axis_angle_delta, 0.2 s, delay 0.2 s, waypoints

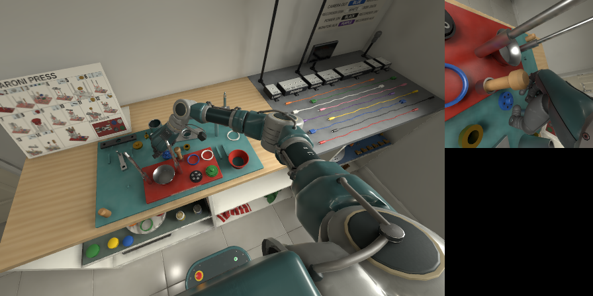R 575 57 44, 31 24 -92, -52 85 5, 12, tips 18 28 106, 17 66 108, 6 43 74, -10 40 66, -21 39 59. Base. Camera 121 -28 640, 53 -20 -83, -36 -93 0

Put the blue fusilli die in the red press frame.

position: -0.1 0.1 -1.7; rotation: -0.37 0.90 -0.21 0.2; gripper: 1.0; thumb: 0.0 0.2 0.0; index: 0.1 -0.2 -0.1; middle: 0.0 0.0 -0.1; ring: 0.0 0.0 -0.1; little: 0.0 0.0 0.0
base: 0.0 0.0 0.0
